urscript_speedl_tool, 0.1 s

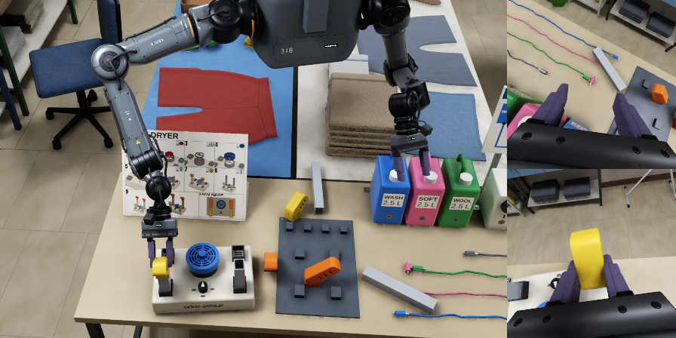R -253 1333 1007, 4 73 -68, -100 0 -5, 37. L 476 1227 1253, 18 79 -59, -96 0 -28, 70. Base. Camera 2383, 0 69 72, 100 0 0

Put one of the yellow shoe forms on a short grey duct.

speedl(in_tool([0.000, 0.000, 0.000, 0.00, 0.00, 0.00]), a=5) # right
rq_move(96) # right
speedl(in_tool([0.000, 0.000, 0.000, 0.00, 0.00, 0.00]), a=5) # left
rq_move(64) # left
set_base([0.000, 0.000, 0.00])
